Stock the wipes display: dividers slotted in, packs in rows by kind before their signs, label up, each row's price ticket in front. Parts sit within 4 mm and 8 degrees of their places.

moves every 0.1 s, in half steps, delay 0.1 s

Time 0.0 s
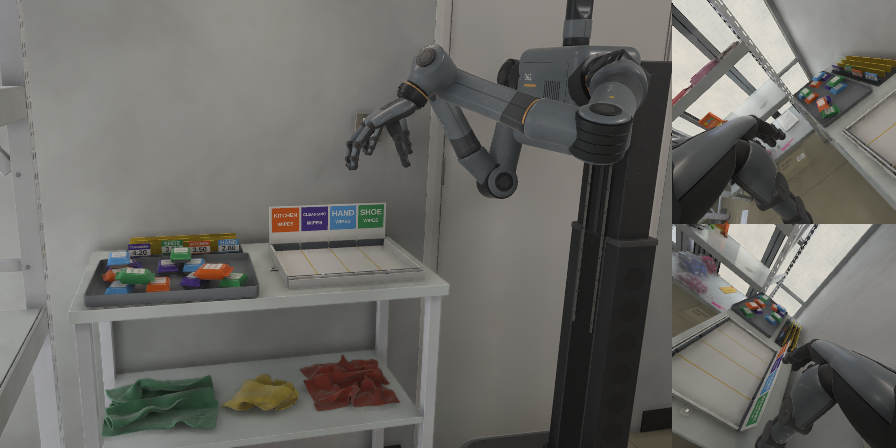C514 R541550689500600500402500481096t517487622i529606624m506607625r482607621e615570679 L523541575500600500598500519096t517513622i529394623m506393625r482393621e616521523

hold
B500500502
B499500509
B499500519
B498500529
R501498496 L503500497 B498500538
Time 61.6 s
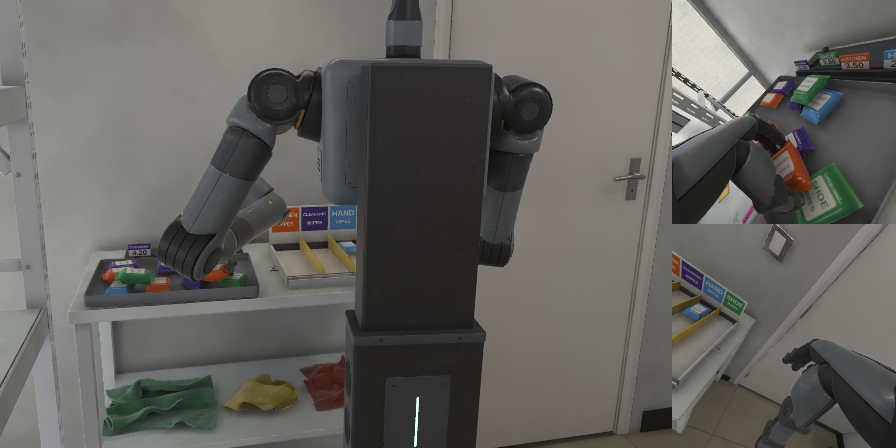C514 R599560631500600500491500600096t517487622i529606623m506607625r482607621e580581559 L432609603504600502599497487059t517491623i527416625m506414625r487459563e439571509

L540462558502528504500r500499498
L557482584500544506500t500497500e474502570
L562494593502554507500t500498500e471496573
L562498593502558507500r500501501e475492566
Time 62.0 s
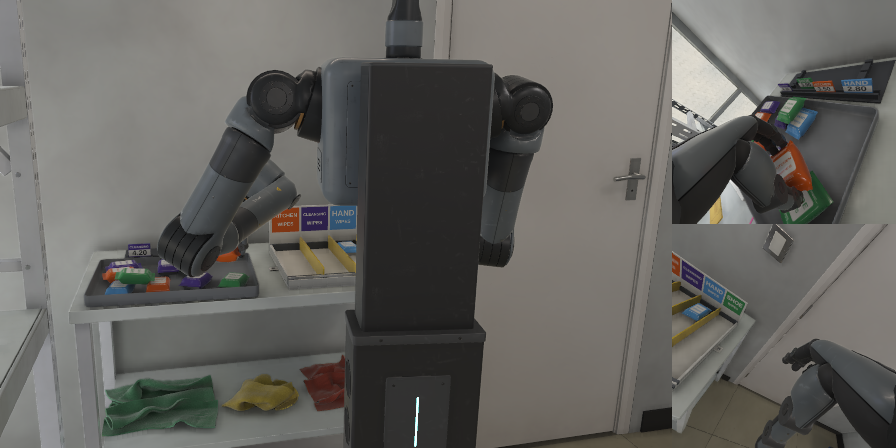C514 R599560631500600500491500600096t517487622i529606623m506607625r482607621e580581560 L440602614502600503595499468056t517489623i527418625m506416625r487459561e436572520

L564498592503560505500t500499500r500501502e481490562
L565498590505560507500r500501503e483488562
L563498589506560505500e486486559
L562498590507560504500r500500502e489486559
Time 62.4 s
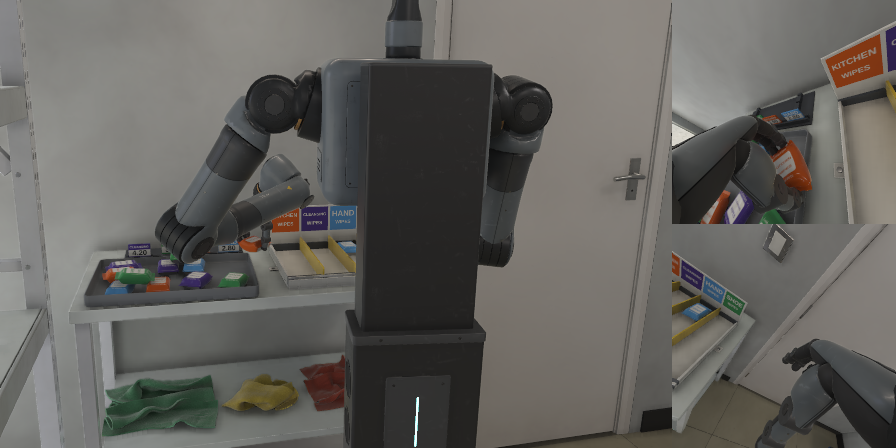C514 R599560631500600500491500600096t517487622i529606623m506607625r482607621e580581560 L454601634497600504572505431057t517490624i527418625m506416625r487459562e432570535

L561500589507556504500i500501500e493486560
L557502584506550502500e499486560
L549508572506538500500r500500501
L538514557506524500500
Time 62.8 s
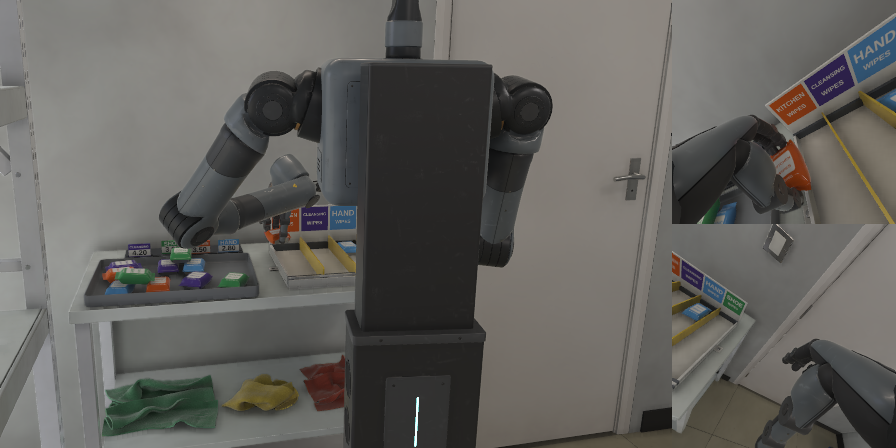C514 R599560631500600500491500600096t517487622i529606623m506607625r482607621e580581560 L467601653496599510538510408057t517490624i527418625m506416625r487459564e431567548

L524520537
L514520517501504498500t500499500
L506514505m500501500
hold
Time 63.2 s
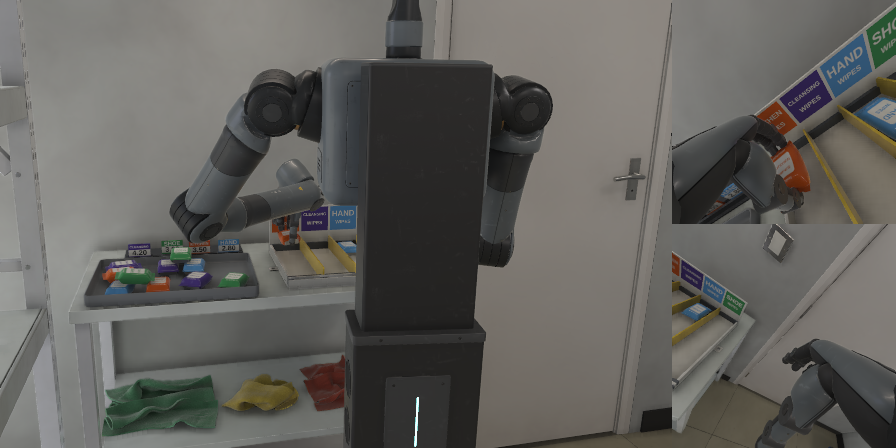C514 R599560631500600500491500600096t517487622i529606623m506607625r482607621e580581560 L473605662497599512527512405057t516491624i527418625m506416625r487460565e434567555

L498500499
hold
hold
hold
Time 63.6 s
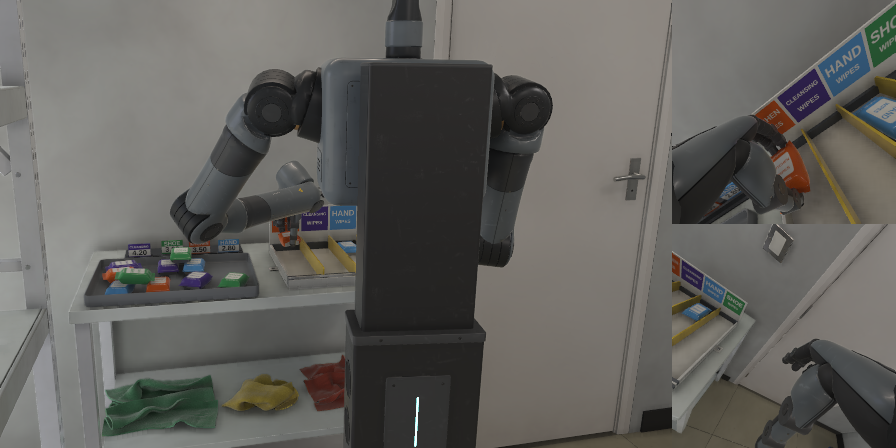C514 R599560631500600500491500600096t517487622i529606623m506607625r482607621e580581560 L473605662498599512528512405058t516491623i527418625m506416625r487460565e434567555

hold
hold
hold
hold
hold
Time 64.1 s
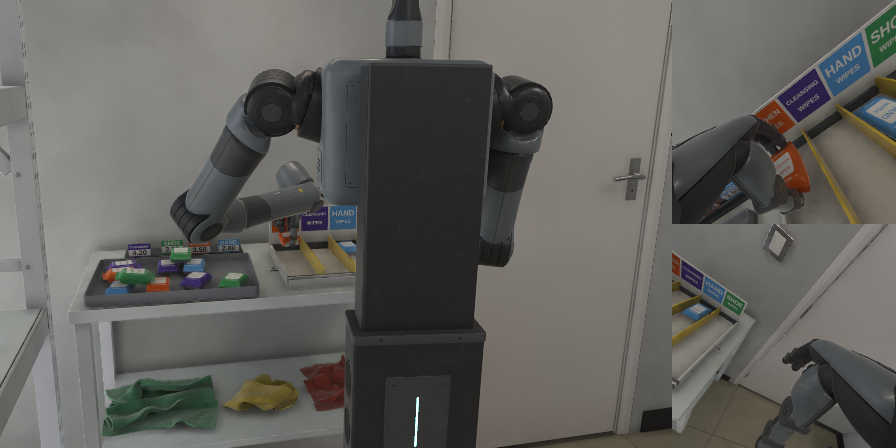C514 R599560631500600500491500600096t517487622i529606623m506607625r482607621e580581560 L473605662498599512528512405058t516491623i527418625m506416625r487460565e434567555

hold
L498514509
L495530515500498500500
L497536513
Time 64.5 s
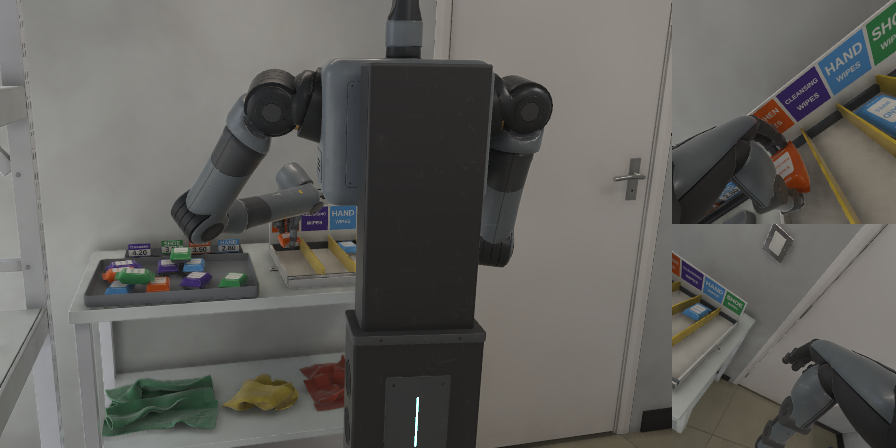C514 R599560631500600500491500600096t517487622i529606623m506607625r482607621e580581560 L472608663498599512528512405058t516491623i527418625m506416625r487460565e434567555

L499532507
L500526503
L500522500
L500512497
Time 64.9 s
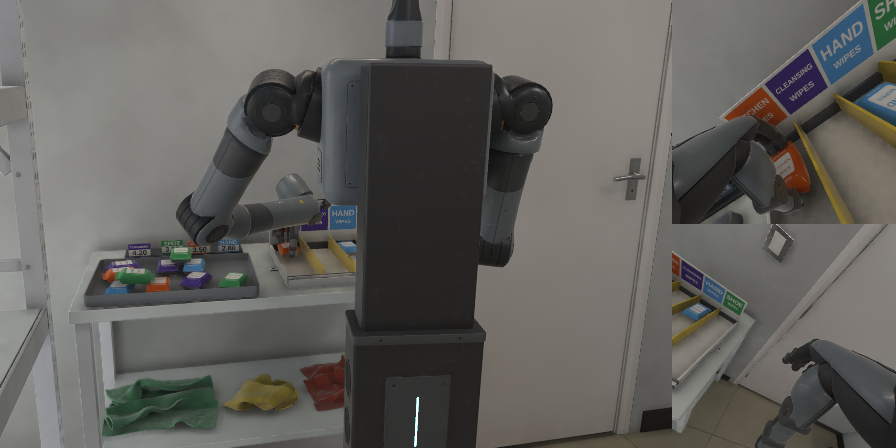C514 R599560631500600500491500600096t517487622i529606623m506607625r482607621e580581560 L472614665498599512528512405058t516491623i527418625m506416625r487460565e436568556

hold
hold
hold
hold
hold
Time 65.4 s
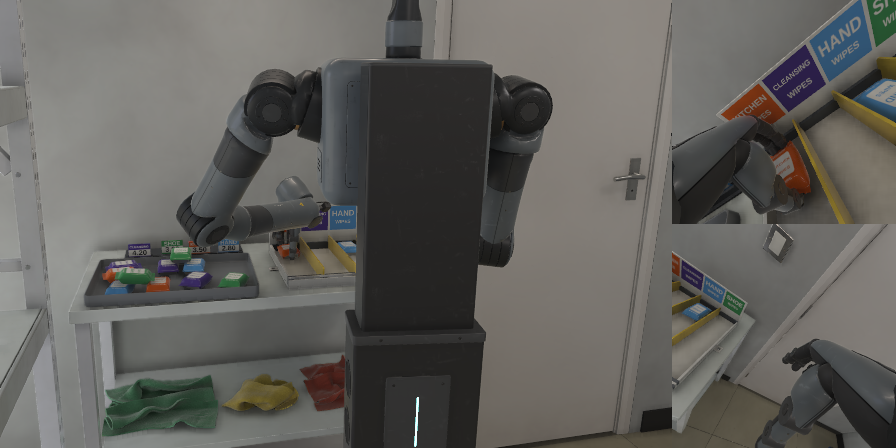C514 R599560631500600500491500600096t517487622i529606623m506607625r482607621e580581560 L472615665498599512528512405058t516491623i527418625m506416625r487460565e437569555

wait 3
L499500502
L499502502t500499500i500499500m500500499
Lt500502500i500496500m500497500r500500501
Lt500505500i501493500m500494500
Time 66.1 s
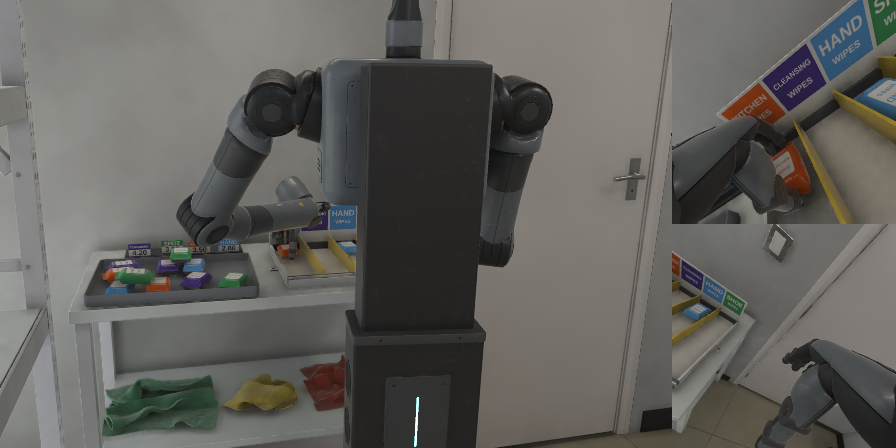C514 R599560631500600500491500600096t517487622i529606623m506607625r482607621e580581560 L472615665498599512528512405058t516491623i527417625m506416625r487460565e437569555

Lt501506500i501493500m500494500r500500501
L500496500i501494500m500495500r500500501
L500482500t501503500i500498500m500498500
L498464496t500501500e487490502
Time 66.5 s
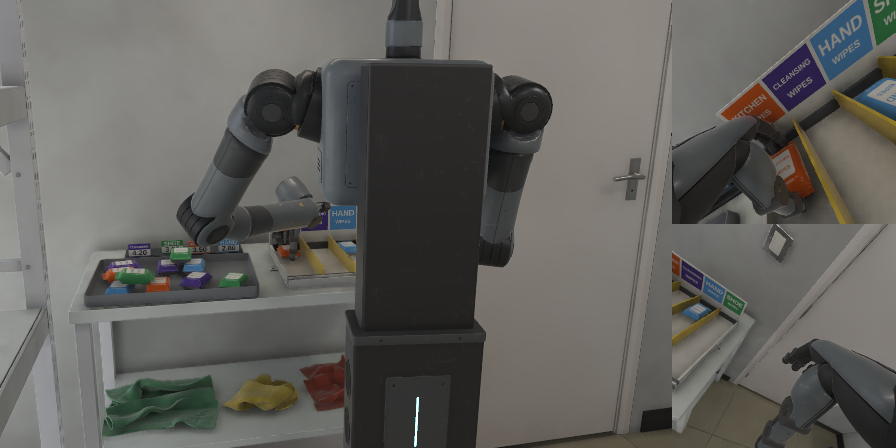C514 R599560631500600500491500600096t517487622i529606623m506607625r482607621e580581560 L472615665498599512528512405072t517497623i528409625m506409625r487460566e437569555

L495448475500496500500e478490489
L489440448500490500500t500499500
L461452426497476500500
L430466416496462499500
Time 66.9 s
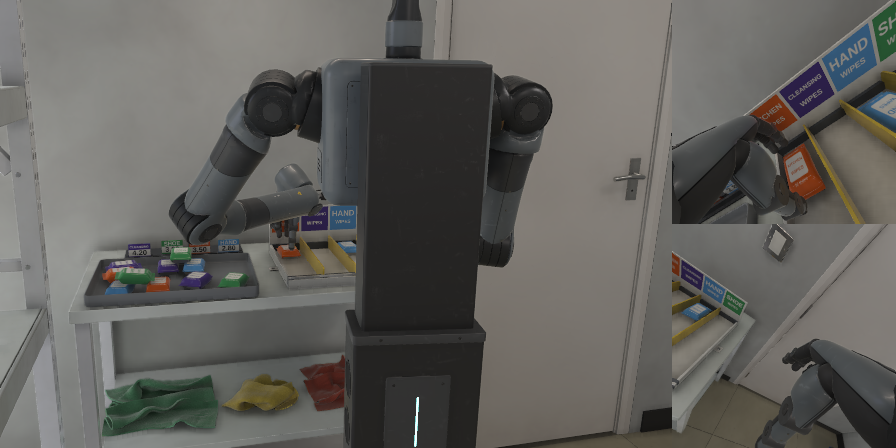C514 R599560631500600500491500600096t517487622i529606623m506607625r482607621e580581560 L471605660497599512532512406074t517498623i528409625m506408625r487460567e433567552

L410484417496450499500
L402494421496442499500e493502438
L399500424496440499500e496502444
L399500424494438498500e500502448
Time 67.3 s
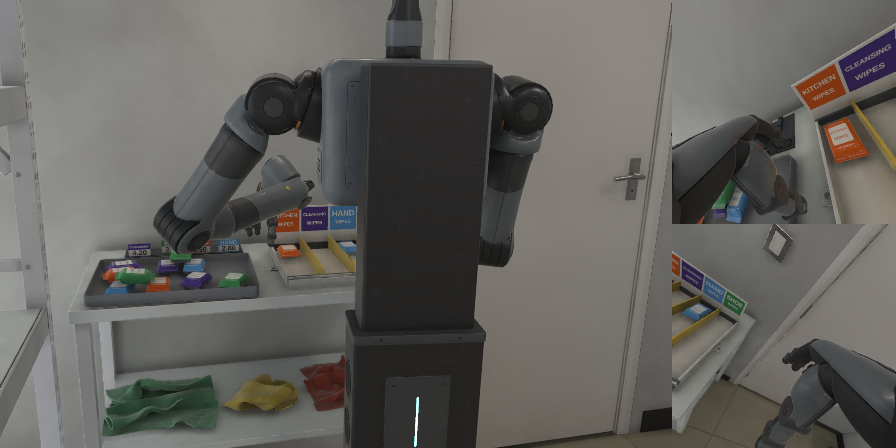C514 R599560631500600500491500600096t517487622i529606623m506607625r482607621e580581560 L453601642495600509562510422073t517498623i528409625m506408625r487460567e430568538

L398502422494438498500e503504450
L397500424497440497500e506504453
L397502424497440497500e508504457
L398500422497438497500e510502464
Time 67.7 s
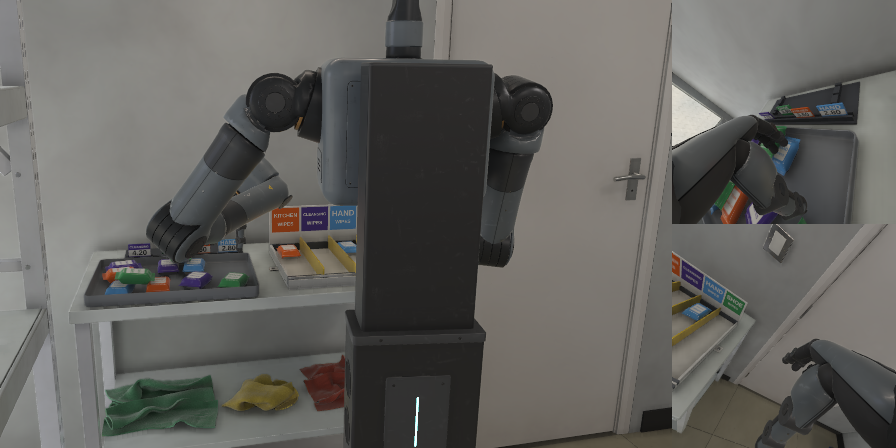C514 R599560631500600500491500600096t517487622i529606623m506607625r482607621e580581560 L431601626496600504589506456073t517498623i528409625m506408625r487460567e430569527

L398500422497438497500e512504468
L398502422498440496500e512504474
L399502424498446496500e509500474
L404500428498454499500e505496476
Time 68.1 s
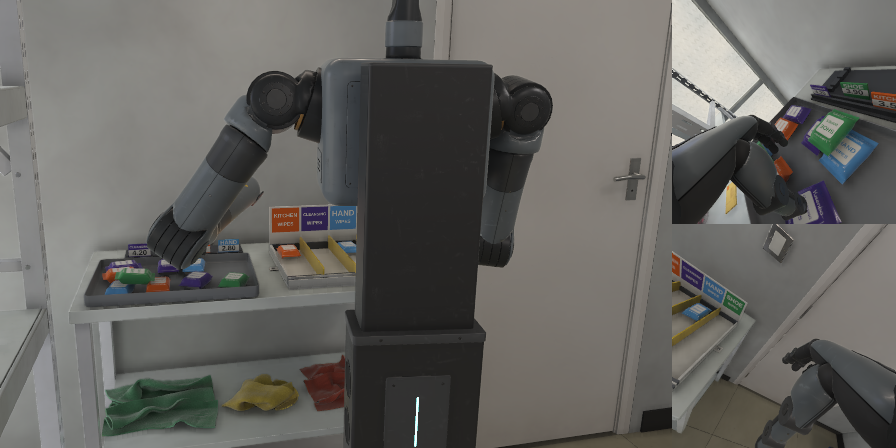C514 R599560631500600500491500600096t517487622i529606623m506607625r482607621e580581560 L407601608499600501600501503073t517498623i528409625m506408625r487460567e433569518

L417502437498468499500e500494476
L434504448498482499500e497492473
L453504465500492500500
L471504478
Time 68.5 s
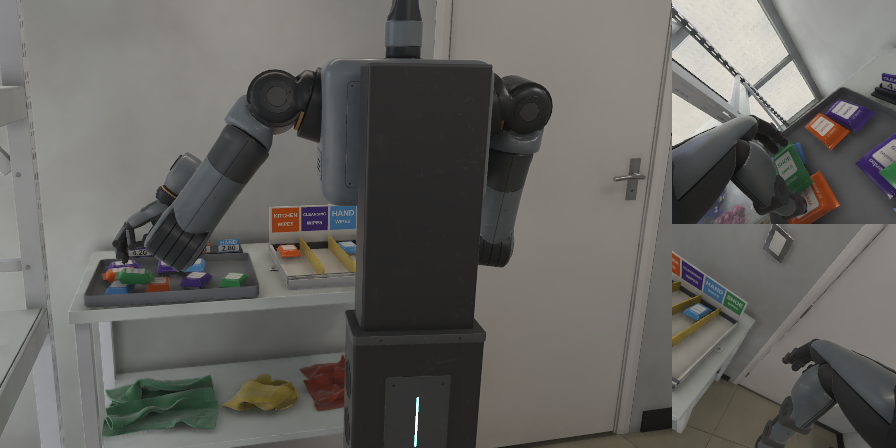C514 R599560631500600500491500600096t517487622i529606623m506607625r482607621e580581560 L392601596501600500597499522073t517498623i528409625m506408625r487460567e432568514

L488504490
L497502497499500502500
hold
hold
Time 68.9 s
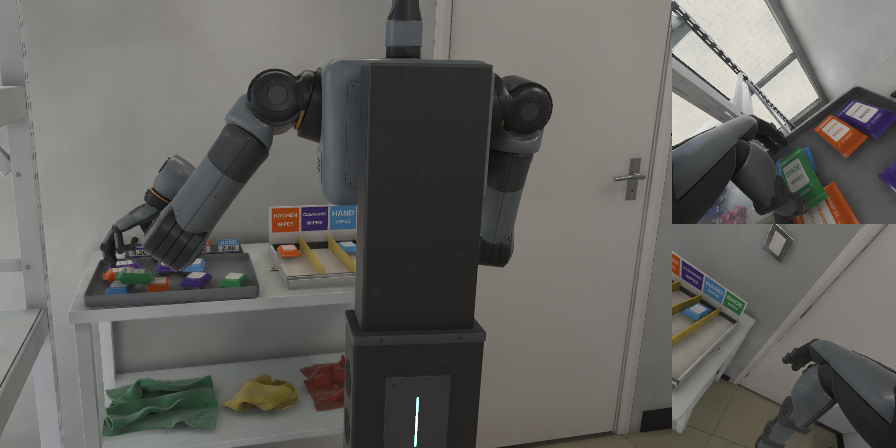C514 R599560631500600500491500600096t517487622i529606623m506607625r482607621e580581560 L388602593500600500597500524073t517498623i528409625m506408625r487460567e432567511

hold
L501516498498500506500t500503500i500498500m500498500
L504532498495500509500t500506500i501494500m500495500
L504540498496500507500m500495500
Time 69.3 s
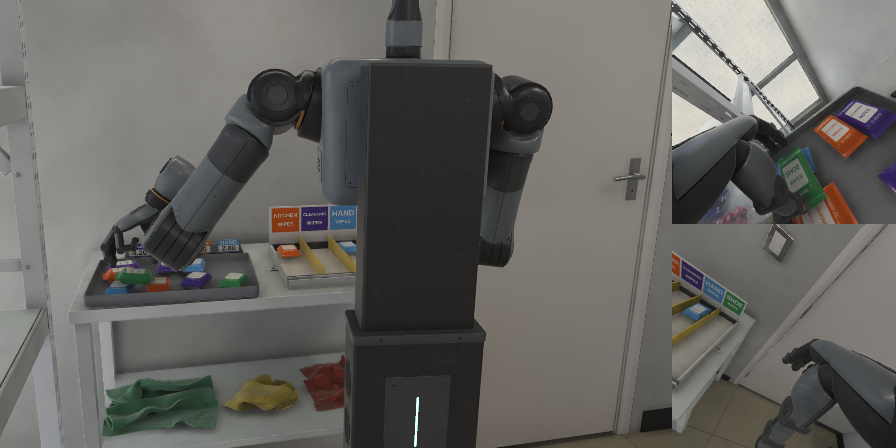C514 R599560631500600500491500600096t517487622i529606623m506607625r482607621e580581560 L388603593498600499597502524074t517498623i528408625m506408625r487460567e432567511

L503540500
L501536498
L501526498
L501514498
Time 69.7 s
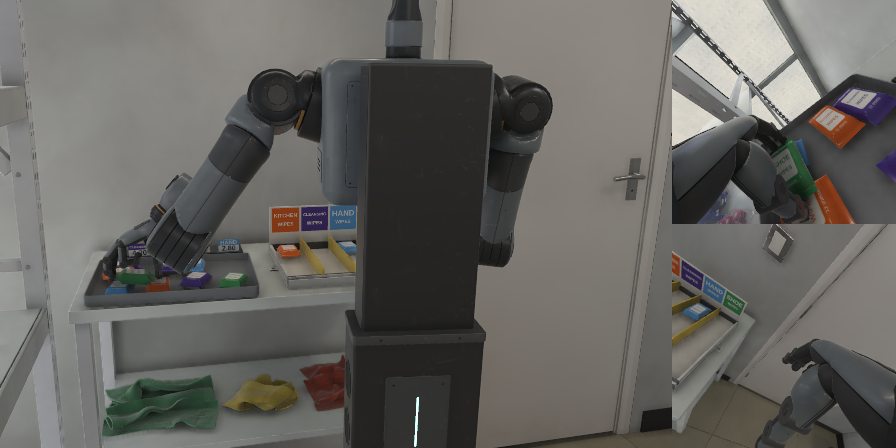C514 R599560631500600500491500600096t517487622i529606623m506607625r482607621e580581560 L389611593495600498597506524084t517504623i528403625m506403625r487460567e434568511

hold
hold
hold
Lt499499500
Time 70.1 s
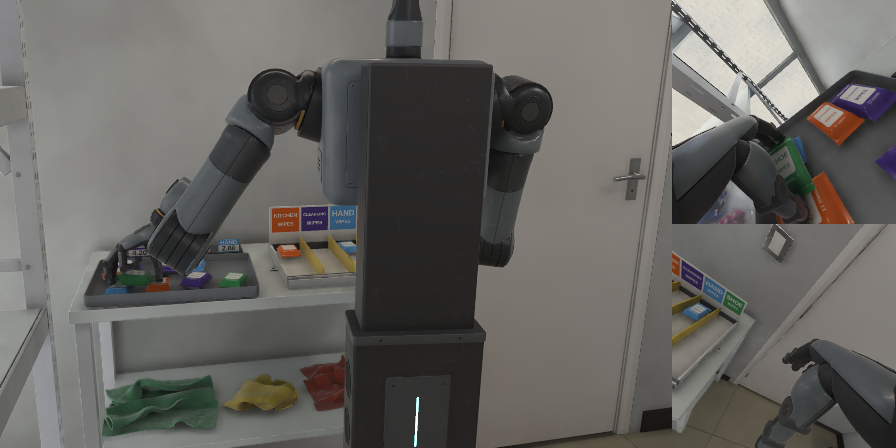C514 R599560631500600500491500600096t517487622i529606623m506607625r482607621e580581560 L389613593495600498597505524085t517504623i528403625m506403625r487460567e434569511

hold
hold
L499504502t500494500i499506500m500505500
L497506503t500488500i499511500m500511500
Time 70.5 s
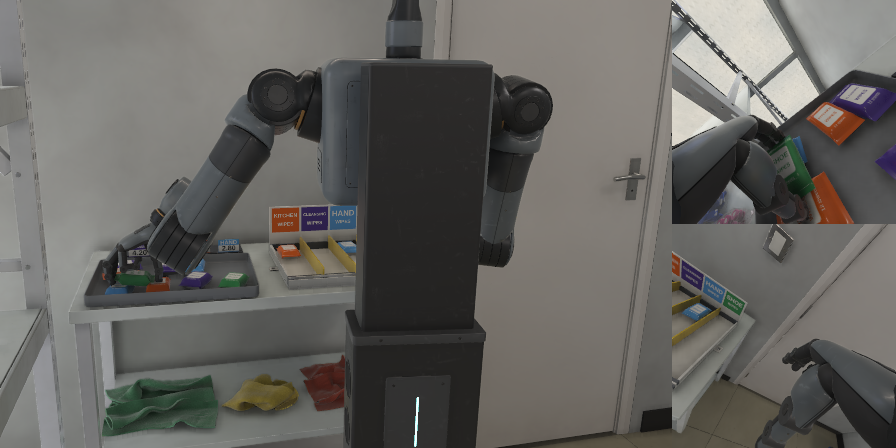C514 R599560631500600500491500600096t517487622i529606623m506607625r482607621e580581560 L389613593495600498597505524084t517503623i528403625m506403625r487460567e435569511

Lt500488500i499512500m500512500
Lt500495500i500501500m500502500
L500502500t501493500i500502500m500502499r500500497
Lt500495500i500504500m500504500r500501500
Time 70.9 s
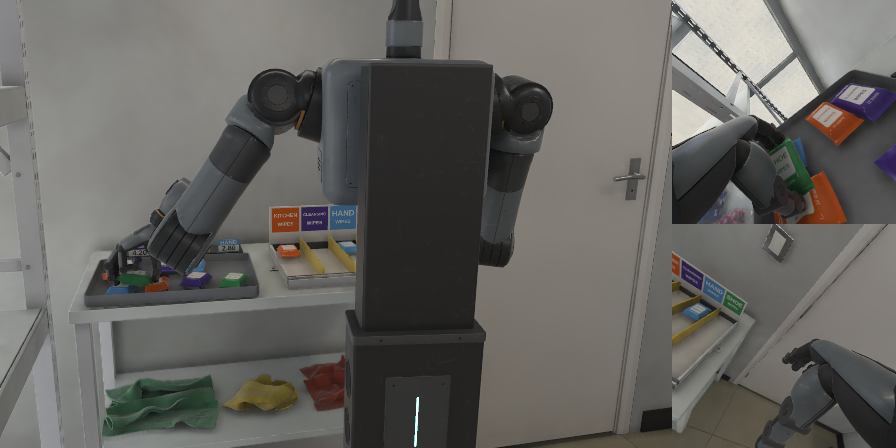C514 R600560631500600500491500600096t517487622i529606623m506607625r482607621e580581560 L388613593495600498597505524069t516496623i527411625m506411625r487460567e434569511

Li500503500m500504500
L500500500t501494500i500503500m500504500r500500498
L500484500t501493501i500503500m500503500r500500497e490494499
L502466501
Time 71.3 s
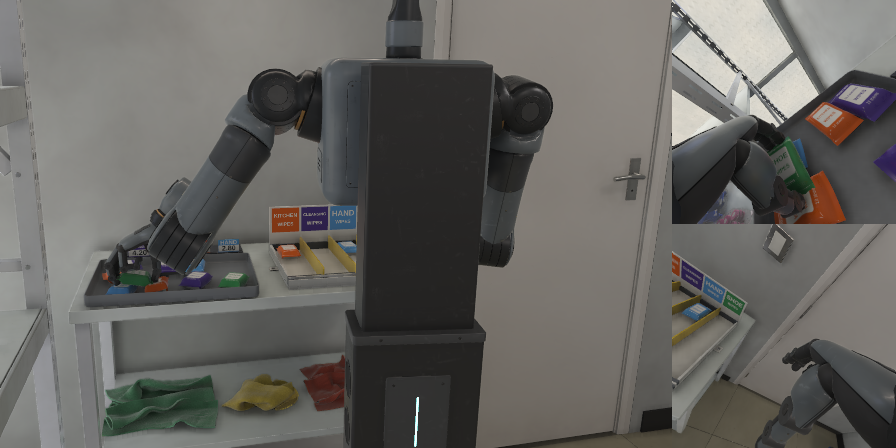C514 R599560631500600500491500600096t517487622i529606623m506607625r482607621e580581560 L389613593495600498597505524065t516494623i527413625m506413625r487460566e434569511

L513448509499502502500t500494500i500503500m500503500r500500497
L531440519499504502500t500495500m500503500
L559456535500508500500i500503500
L583480548500512500500m500503500r500499498e505512534
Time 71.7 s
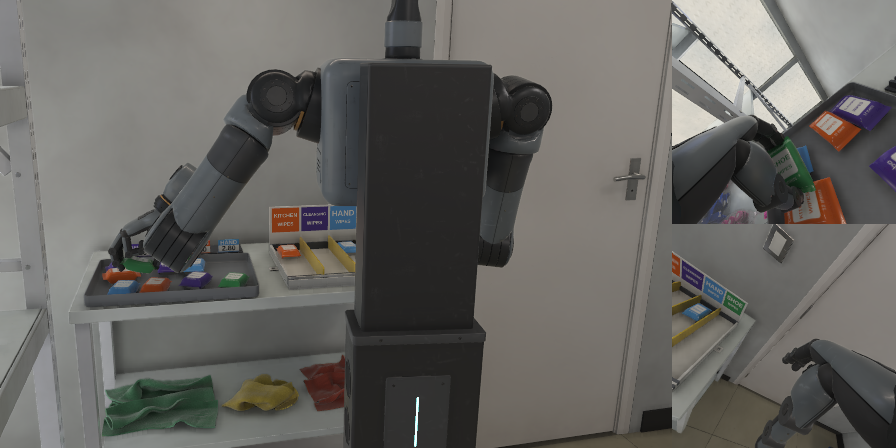C514 R599560631500600500491500600096t517487622i529606623m506607625r482607621e580581560 L392603595495600497597506522057t517489624i527416625m506416625r487460562e433568513

L593496554500518500500r500499499e506512536
L595500555500524500500t500498500r500499500e507510535
L596502554500530500500m500501500r500500502e507510535
L595500553500532500500t500499500e505508534
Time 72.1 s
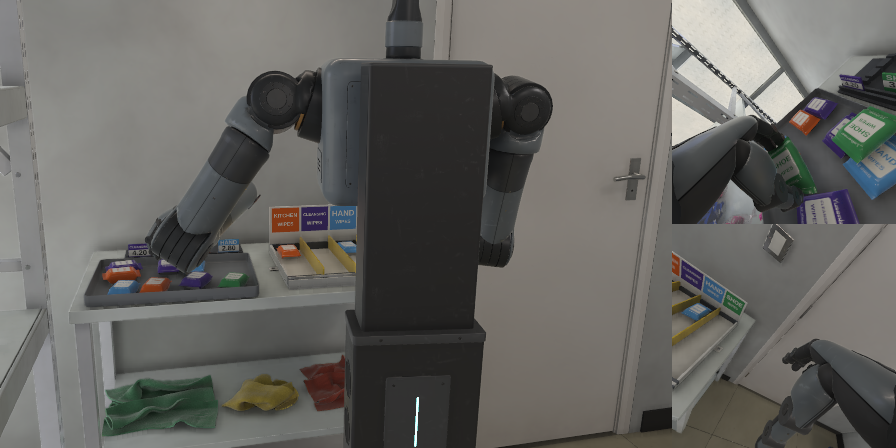C514 R599560631500600500491500600096t517487622i529606623m506607625r482607621e580581560 L413601608494600498600507507055t517489624i527417625m506417625r487459560e434571522

L595500553500534500500r500500502
L595500555500534500500r500500502
L595502555502536501500r500500502
L593500554503536500500e509506545
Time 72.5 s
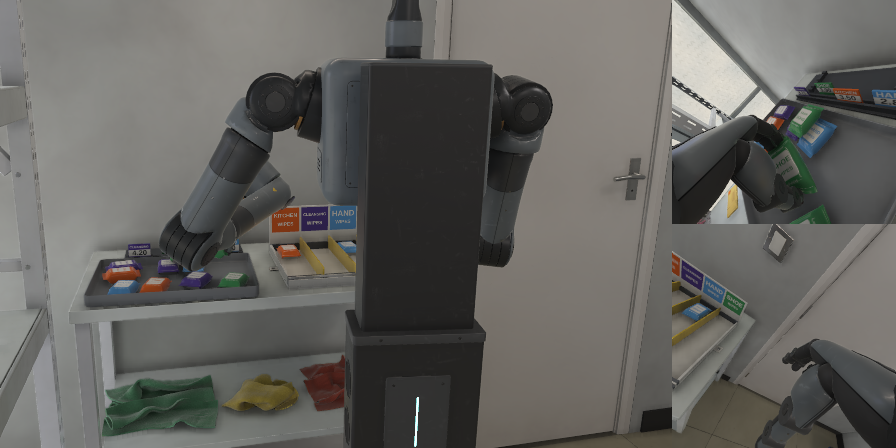C514 R599560631500600500491500600096t517487622i529606623m506607625r482607621e580581560 L434601619492600500598508481056t517489624i527417625m506417625r487459563e437573531

L595500553501534498500t500499500r500500501e509504548
L595500553500534500500e514504551
L593500554500534500500r500500501e518504553
L593500554501534498500e521502552
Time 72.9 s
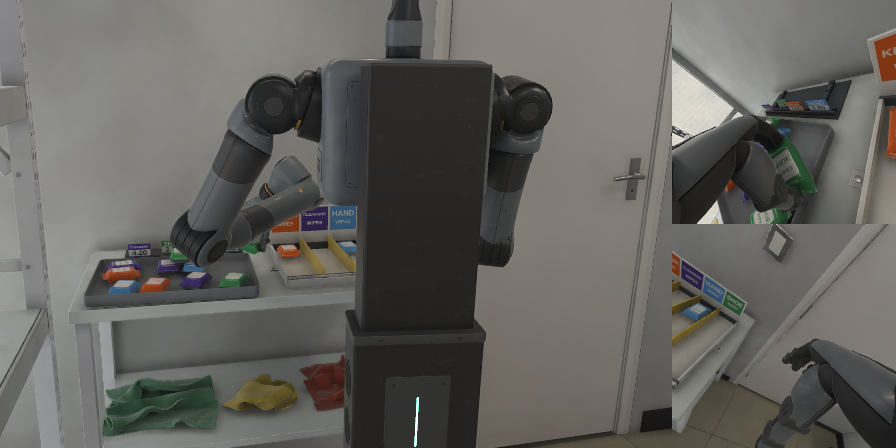C514 R599560631500600500491500600096t517487622i529606623m506607625r482607621e580581560 L455601631491600502590509457057t517490624i527417625m506417625r487459564e440574542

L595502555501534498500e524500552
L593502554503536500500e524500552
L595500553503536500500e525498553
L595500553501534498500e528496553
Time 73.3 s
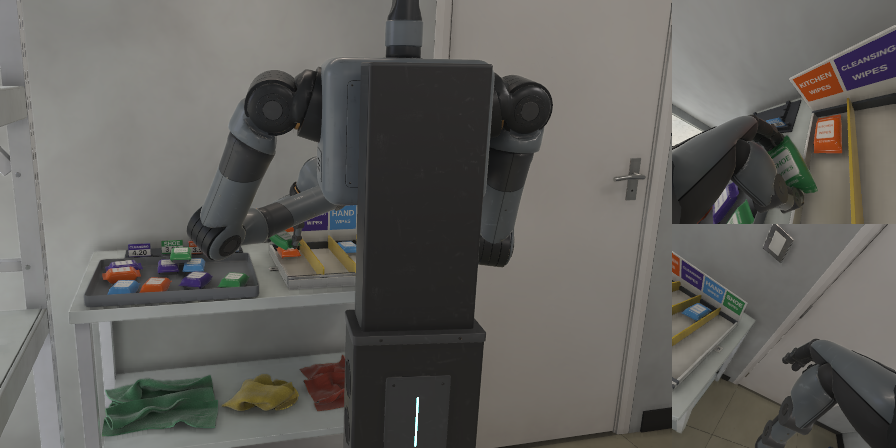C514 R599560631500600500491500600096t517487622i529606623m506607625r482607621e580581559 L473601641492600505578509438057t517490624i527417625m506417625r487459565e444574551

L593498554501534498500e531492553
L593500554503534500500e532490551
L593500554503534500500e534488553
L592500553501534498500e535484551
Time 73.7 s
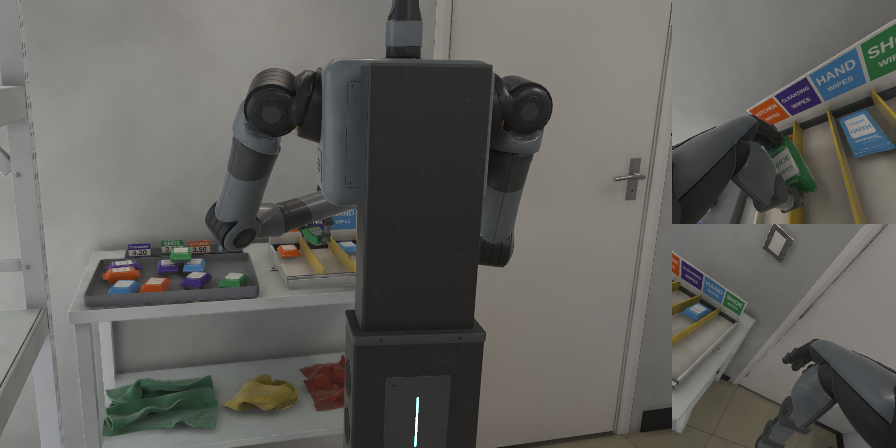C514 R599560631500600500491500600096t517487622i529606623m506607625r482607621e580581560 L493601653493599508559510420057t517490624i527417625m506417625r487459565e451572563

L592500556501534498500
L593500554501530498500
L593500554501524498500e551476554
L592502553501520498500e544462562
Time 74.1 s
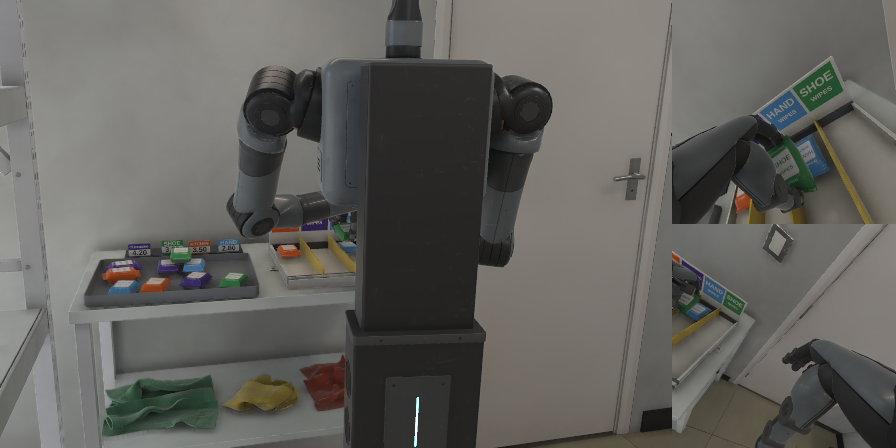C514 R599560631500600500491500600096t517487622i529606623m506607625r482607621e580581560 L514602665495599510538511408057t517490624i527417625m506417625r487459565e460568574

L580506548501514498500e546462553
L565514541e551470536
L542520525503502497500
L521522513
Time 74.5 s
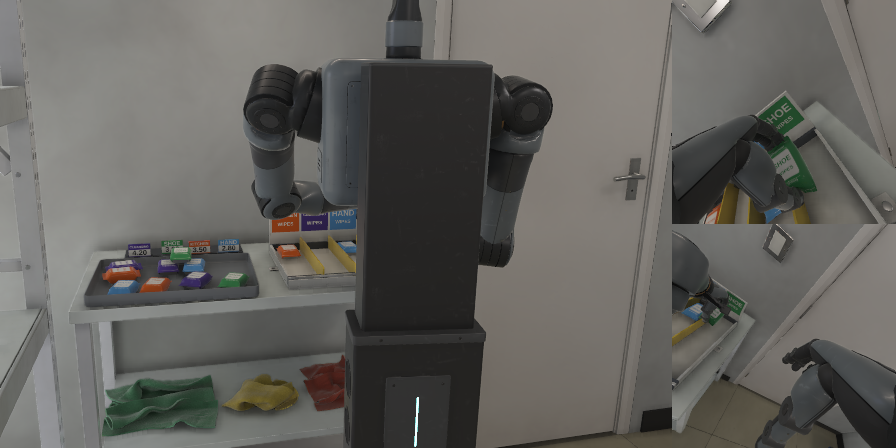C514 R599560631500600500491500600096t517487622i529606623m506607625r482607621e580581560 L533604675496599511528511405057t517490624i527417625m506417625r487459565e473560586

L506516502
L500506500
hold
hold
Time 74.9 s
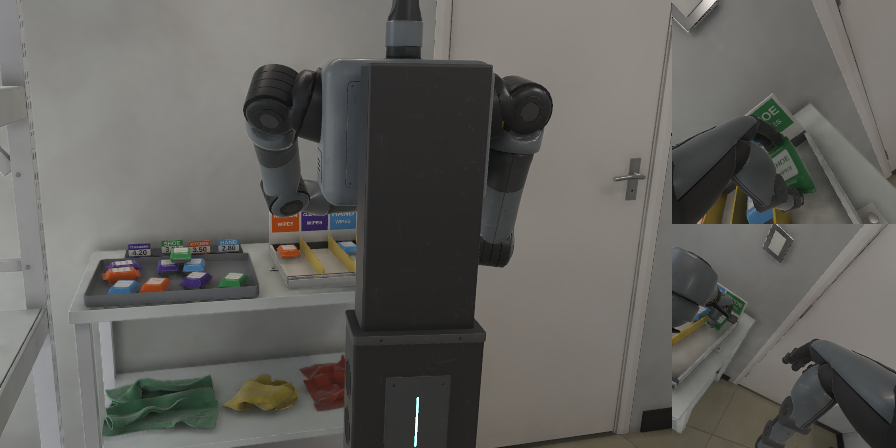C514 R599560631500600500491500600096t517487622i529606623m506607625r482607621e580581560 L534606676497599511528512405057t517490624i527417625m506417625r487459565e474560586

L500498500
hold
hold
hold
hold
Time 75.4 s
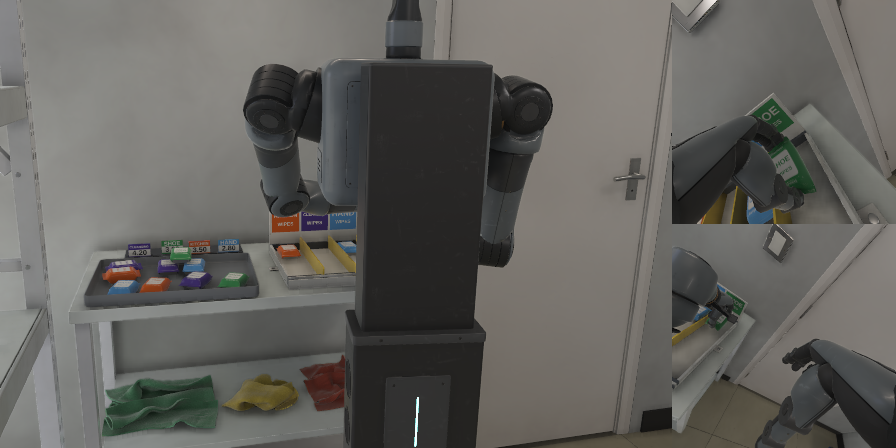C514 R599560631500600500491500600096t517487622i529606623m506607625r482607621e580581560 L534606676497599512528512405057t517490624i527417625m506417625r487459565e474561586

hold
L495512509
L493524518
L494530516
L498530509
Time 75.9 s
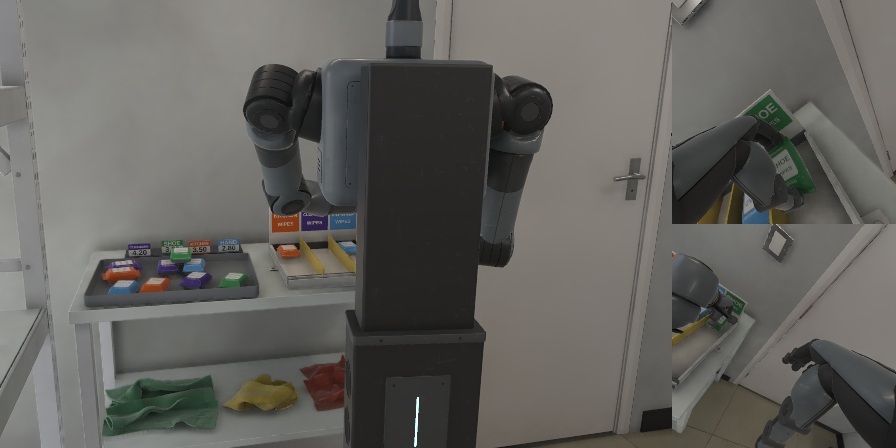C514 R599560631500600500491500600096t517487622i529606623m506607625r482607621e580581560 L533610679497599511528512405057t517490624i527417625m506417625r487459565e475560587

L497526503
L500520500
L500510500
hold
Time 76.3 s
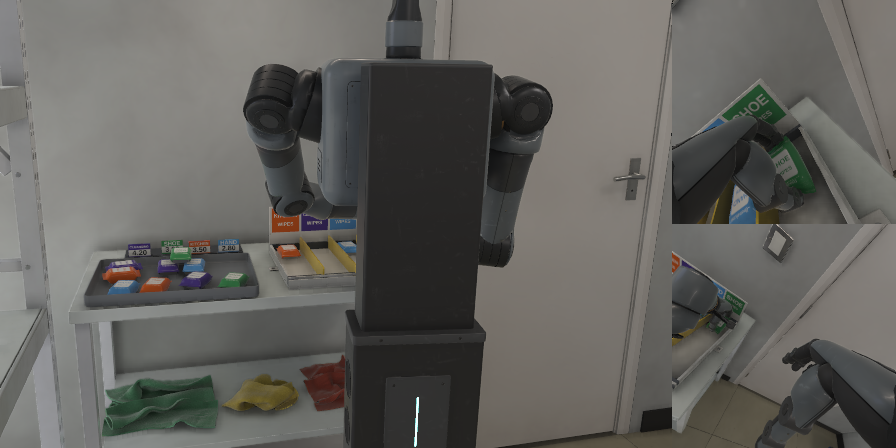C514 R599560631500600500491500600096t517487622i529606623m506607625r482607621e580581560 L533615679497599511528512405057t517490624i527417625m506417625r487459565e477560586

hold
hold
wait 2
L501500498
L501502498t500500499i500499500m500499500r500501501
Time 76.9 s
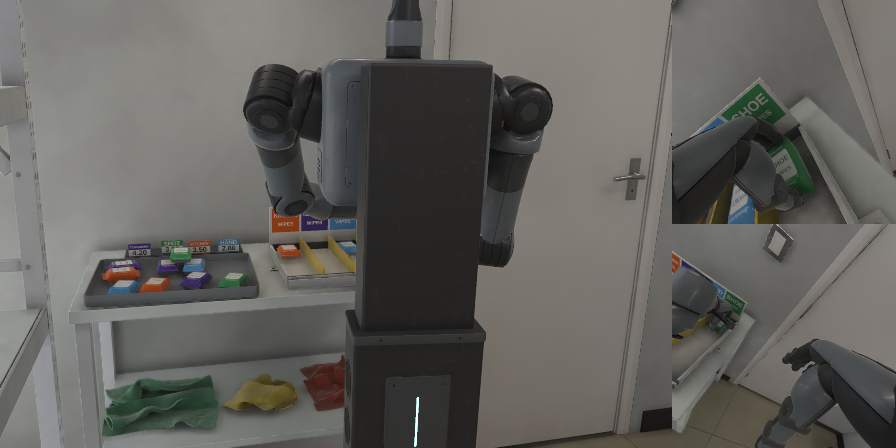C514 R599560631500600500491500600096t517487622i529606623m506607625r482607621e580581560 L533615680497599511528512405057t517490624i527417625m506417625r487459565e477560586

Lt500504500i500495500m500495500
Lt500506500i501492500m500492500r500500502
Lt500506500r500500501
L498496499m500496500
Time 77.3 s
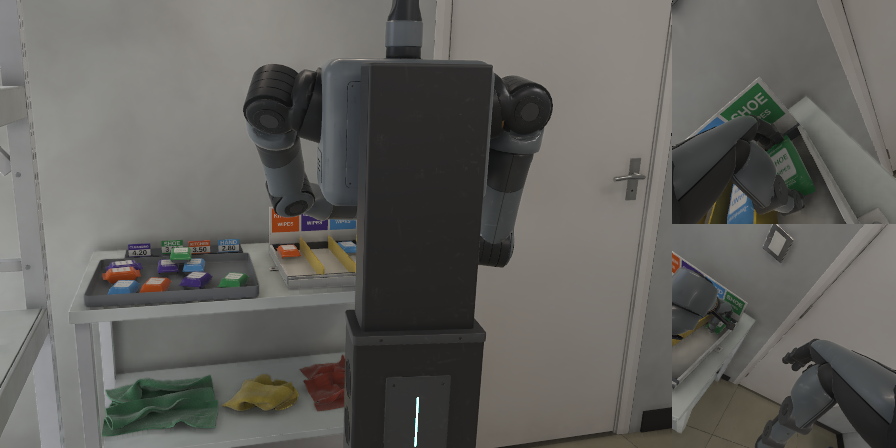C514 R599560631500600500491500600096t517487622i529606623m506607625r482607621e580581560 L533615679497599511528512405068t516495624i527411625m506411625r487460566e477561586

L498480499
L498462496
L491446477
L478438455498500499500
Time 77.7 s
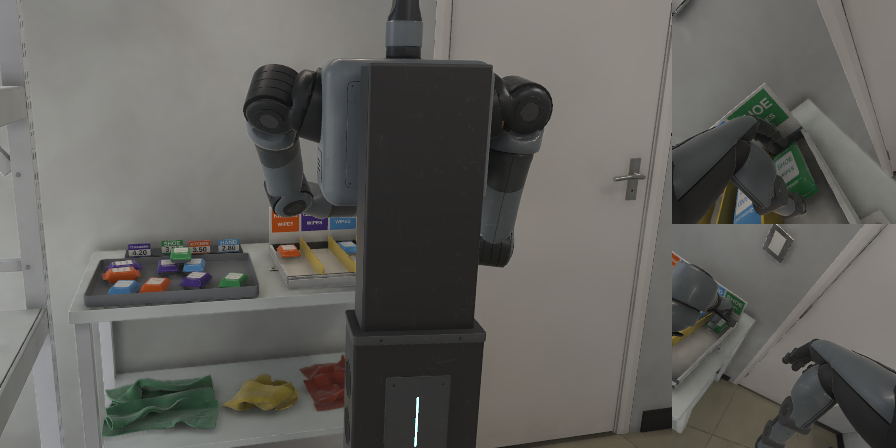C514 R599560631500600500491500600096t517487622i529606623m506607625r482607621e580581560 L533611679497599512528512405072t516498623i528409625m506409625r487460567e476560586

L448450447497502500500e427516474
L417470452497502500500e412516467
L398488459497502500500e409514456
L392496465496502499500e411510450
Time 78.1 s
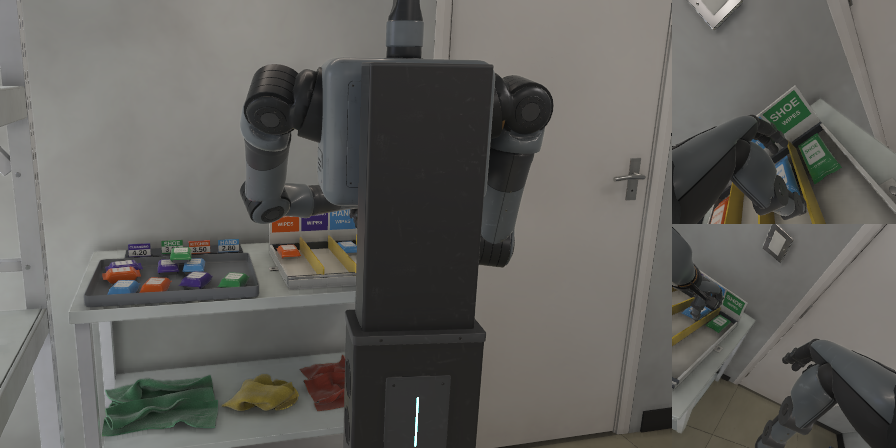C514 R600560631500600500491500600096t517487622i529606623m506607625r482607621e580581560 L523601669498599511527511404072t516498623i528409625m506408625r487460567e461564581

L393500468496502499500e415502448
L393502468494502500500e418498448
L391500470e422492446
L393500471497502500500e426486442
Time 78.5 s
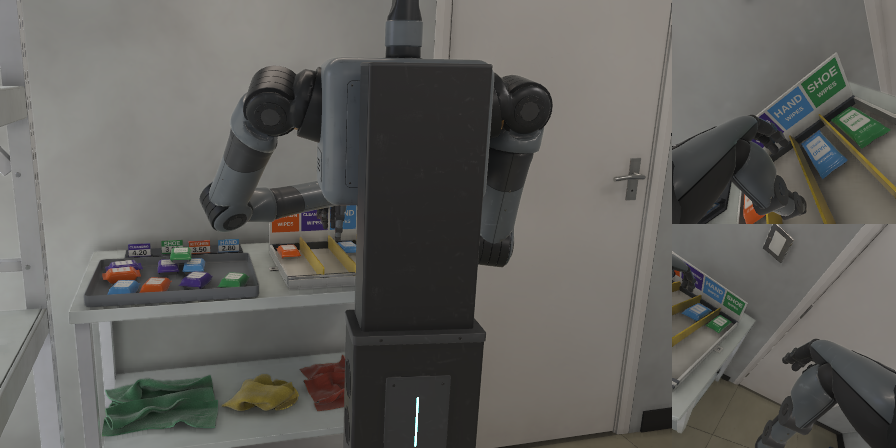C514 R599560631500600500491500600096t517487622i529606623m506607625r482607621e580581560 L497600661499600508525508404072t516498623i528409625m506408625r487460567e438565567

L393500471496502499500e430478440
L393502471496502499500e433474440
L394500470496502499500e436468440
L394500470496502499500
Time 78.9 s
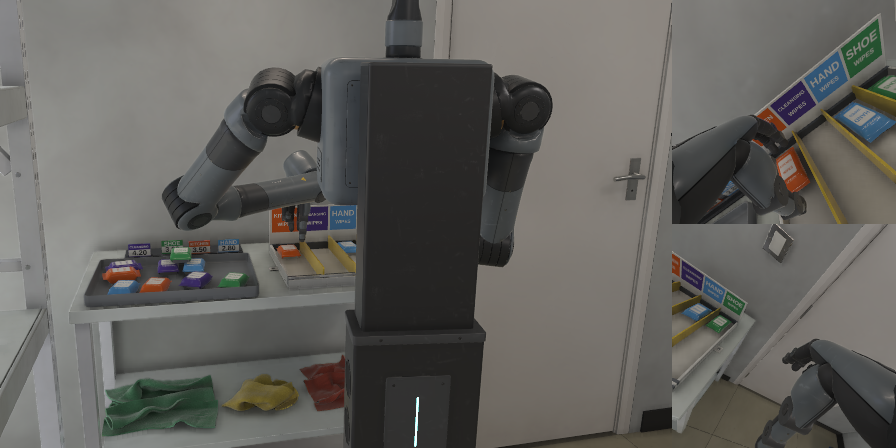C514 R599560631500600500491500600096t517487622i529606623m506607625r482607621e580581560 L476601656499600506524506403072t516498623i528409625m506408625r487460567e427561557

L393500471497502500500
L393500471497502500500
L393500471497502500500
L394500470496502499500e457442449
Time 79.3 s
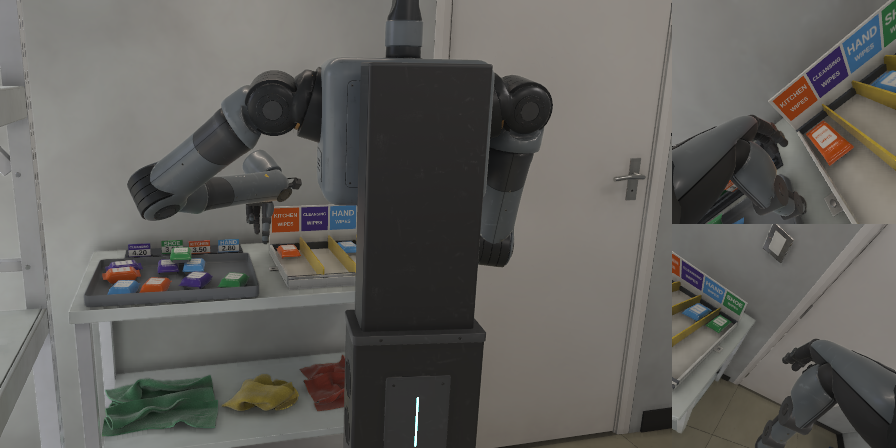C514 R599560631500600500491500600096t517487622i529606623m506607625r482607621e580581560 L450600649500600504522503402072t516498623i528409625m506408625r487460567e413550540

L394500470494502500500
L393498471
L393500471497502500500
L396500471
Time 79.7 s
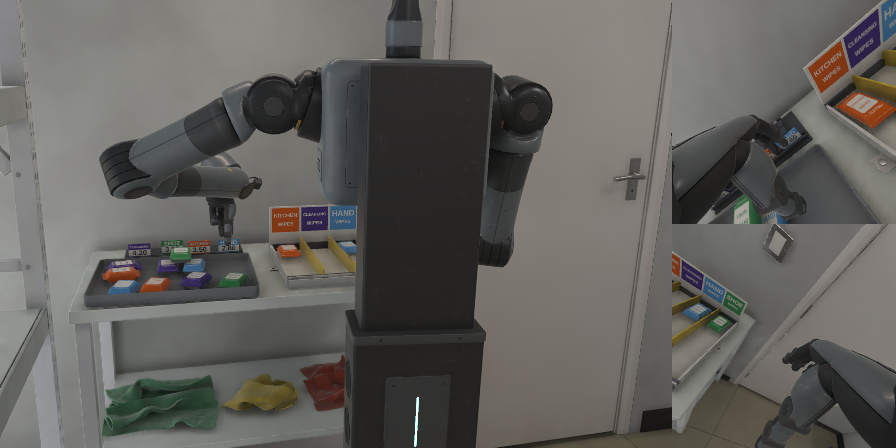C514 R599560631500600500491500600096t517487622i529606623m506607625r482607621e580581560 L430601643500600501521501402072t516498623i528409625m506408625r487460567e407540533

L406500474
L420502479
L442504484
L464506490499500502500
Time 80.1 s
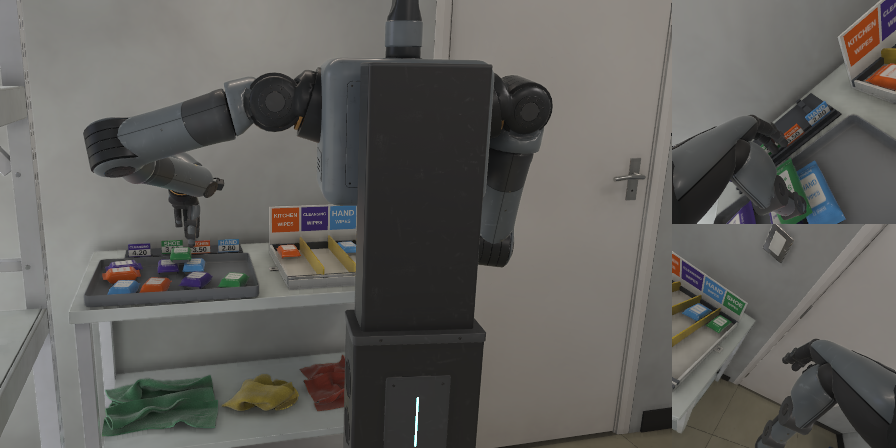C514 R599560631500600500491500600096t517487622i529606623m506607625r482607621e580581560 L408601637500600500520500402072t516498623i528409625m506408625r487460567e403528526

L484504494
hold
L500500500
hold
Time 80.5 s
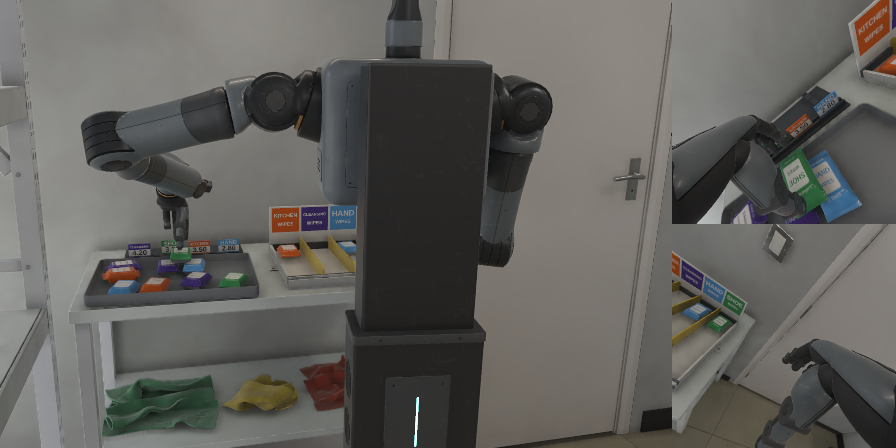C514 R599560631500600500491500600096t517487622i529606623m506607625r482607621e580581560 L405602636500600500520500402072t516498623i528409625m506408625r487460567e403528526

hold
L502514491500500497500t500505500i501494500m500495500
L503528484t500506500
L502538486m500495500
L502538494501500498500
